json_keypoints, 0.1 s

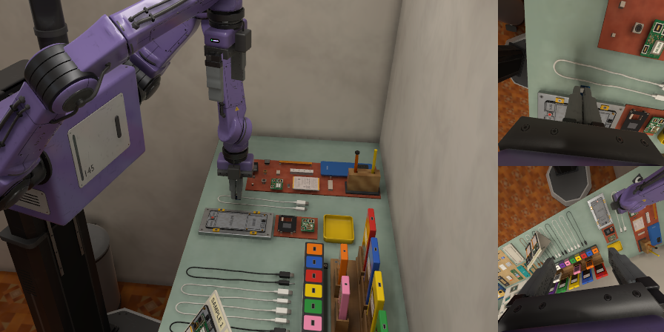R 419 60 493, 0 0 -100, 0 100 0, 94. L 338 271 49, 1 1 -100, 96 29 1, 6. Base. Camera 837 -819 955, -32 76 -56, 92 39 0
{"right": {"points": [419.6, 60.0, 613.2, 419.5, 2.9, 493.3, 419.5, 116.9, 493.2]}, "left": {"points": [337.8, 270.2, 169.2, 351.0, 275.0, 49.3, 326.0, 267.5, 49.1]}, "base": [0.0, 0.0, 0.000]}

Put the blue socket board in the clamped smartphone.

{"right": {"points": [419.4, 59.8, 613.2, 419.4, 2.9, 493.2, 419.4, 116.9, 493.2]}, "left": {"points": [319.0, 200.1, 168.6, 331.5, 203.4, 48.6, 306.6, 196.1, 48.6]}}
